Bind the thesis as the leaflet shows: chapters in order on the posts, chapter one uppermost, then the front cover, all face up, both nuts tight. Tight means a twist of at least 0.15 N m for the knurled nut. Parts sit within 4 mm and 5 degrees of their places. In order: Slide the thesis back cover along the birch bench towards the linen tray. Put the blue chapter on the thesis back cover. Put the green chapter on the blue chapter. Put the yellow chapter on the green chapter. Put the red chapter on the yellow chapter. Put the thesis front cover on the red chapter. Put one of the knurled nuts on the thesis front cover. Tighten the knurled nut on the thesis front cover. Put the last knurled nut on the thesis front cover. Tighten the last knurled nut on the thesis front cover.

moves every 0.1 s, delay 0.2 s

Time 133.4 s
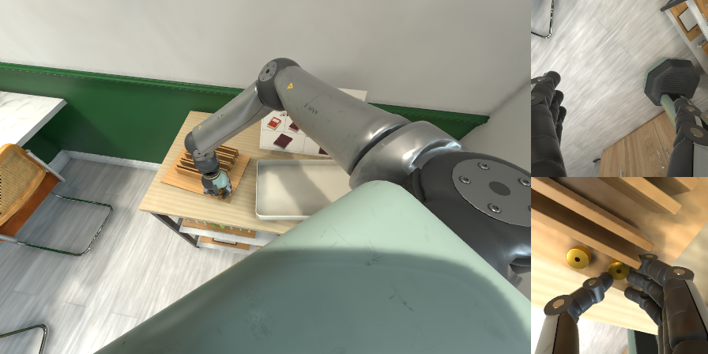C558 R455690345500600500597500526014t500484644i523514646m500516646r477510645e511567345 L335608228500600500585500552126t500576645i523426647m500426647r477426647e399493245 E468558

hold
Ri500492497
hold
R502499500
R502496500
R502491500t500509497i500493498m500493498r500501501
R501480500t500506498i500494498m500494498r500502501
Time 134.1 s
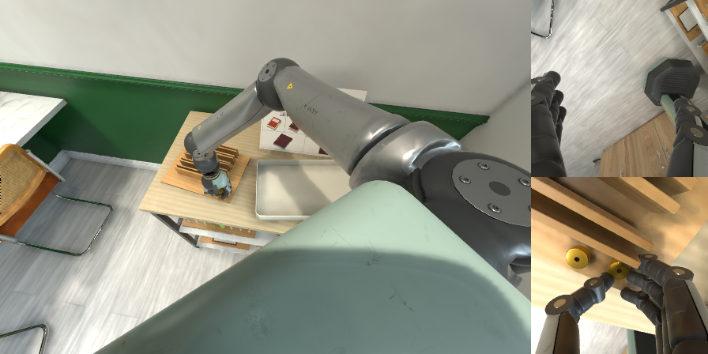C558 R455690345501600500597499526013t500485644i523514646m500516646r477507644e511566345 L335608228500600500585500552126t500576645i523426647m500426647r477426647e399493245 E468558

R501471499
R502470499t500506498
R502475499
R501485499t500505498
Rr500501500
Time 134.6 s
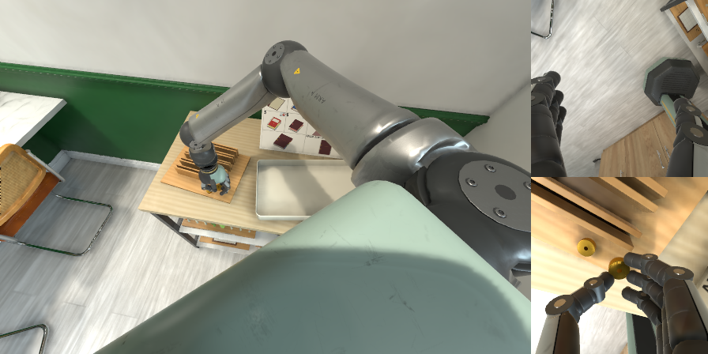C558 R455679345500600500597500526014t500485644i523514647m500516646r477509645e513559347 L335608228500600500585500552126t500576645i523426647m500426647r477426647e399493244 E468558

hold
Rm500495498
R503499500t500507498m500494498r500499500
R511495500
R523491500
